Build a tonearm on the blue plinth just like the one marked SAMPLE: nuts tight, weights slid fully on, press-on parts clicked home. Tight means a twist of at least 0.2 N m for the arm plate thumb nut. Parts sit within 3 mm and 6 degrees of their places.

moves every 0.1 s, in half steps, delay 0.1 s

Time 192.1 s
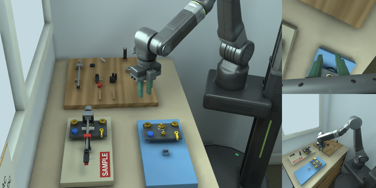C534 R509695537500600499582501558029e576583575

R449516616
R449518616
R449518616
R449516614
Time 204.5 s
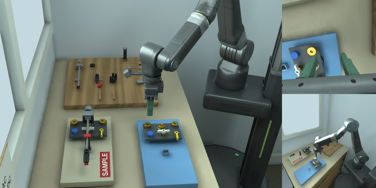C534 R514702523500600499501501600054e575588564

R445504613502512500500
R444502613502512502500
R446502611502512502500
R446504611500512500500
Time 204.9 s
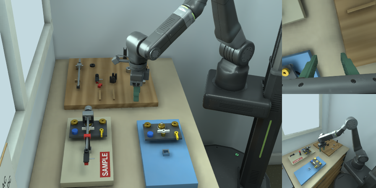C534 R501703547500600500510500600054e569587574

R444504611500514500500
R444504611502514500500
R446502611502512500500
R446502611502512500500
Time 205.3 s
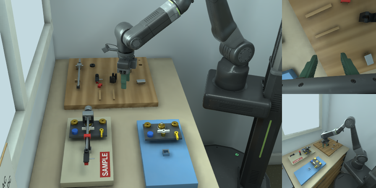C534 R489704571500600500519500598054e561588584

R446504609500512502500
R452506600500510502500
R459508585502508500500
R474518554502506500500
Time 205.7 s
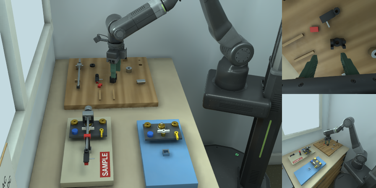C534 R478705594500600499527501596054e553591594

R491526525
R498518508
hold
R502500500
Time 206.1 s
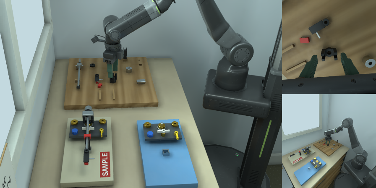C534 R475710599500600500529500596054e548594597

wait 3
R504498501
R504498499
hold
hold
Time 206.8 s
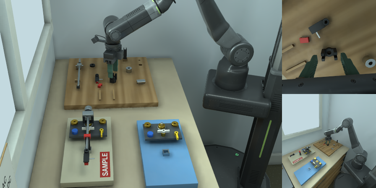C534 R475710599500600500529500596054e548594596

hold
R504516503
R504532503
R504536503
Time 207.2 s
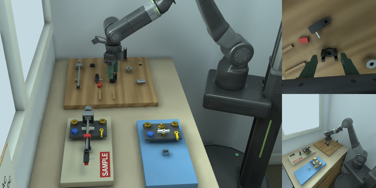C534 R475713599500600500529500596054e547595596

R504528503
R502516500
hold
R502498500
